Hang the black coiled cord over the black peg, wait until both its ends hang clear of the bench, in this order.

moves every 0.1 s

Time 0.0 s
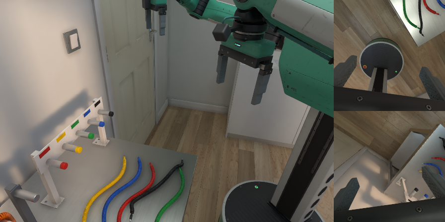C534 R487563478500600500547500412110e539547545 L541570368499600500453500588110e595538295

R502499499500500500460 L502499500
R502503494500504500460
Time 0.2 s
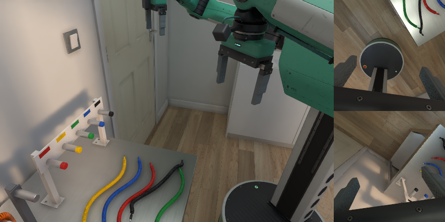C534 R487563478501600500547499411097e539547545 L541570369500600500453500588110e595538295

R503509486500511500460
R503514480500516500460
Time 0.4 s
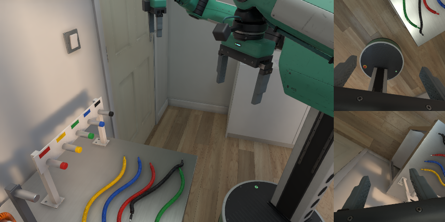C534 R488566475501600500538499407058e538547544 L541570369500600500453500588110e595538295

R503517476500518500460
R504518475500519501480
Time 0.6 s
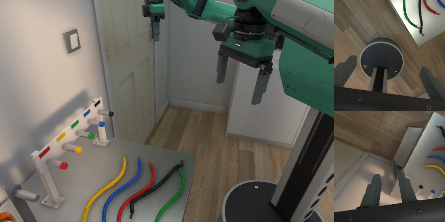C534 R488570470501600500525500403028e536547542 L541570368500600500453500588110e595538295

R504517476500519501500
R504517476500519500500 L502499499
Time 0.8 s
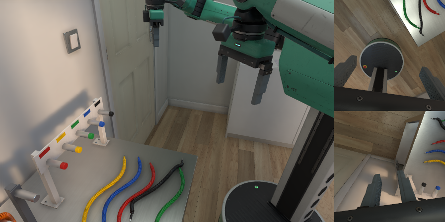C534 R489574465500600500511500401028e535547540 L541570368500600500453500588110e594538295

R504517476500519500500
R503517476499519500500
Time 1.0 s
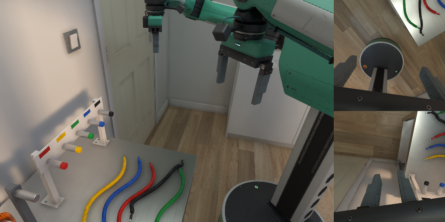C534 R489578460500600500496500400028e533547538 L541570368500600500453500588110e595538295

R503517475499519500500
R504517475500519500500e489496486
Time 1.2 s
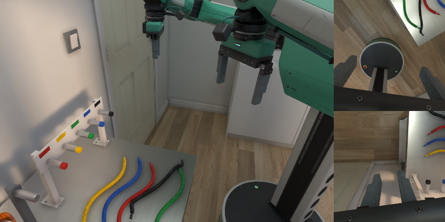C534 R489582455501600500482500402028e530547536 L541570368500600500453500588110e595538295

R504517476500519501500
R504517476500519501500
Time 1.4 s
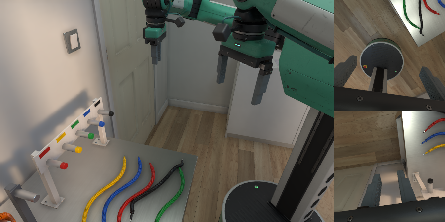C534 R490585450500600500469500405028e528546533 L541570368500600500453500588110e595538295

R504517476499519500500
R503517476499519500500
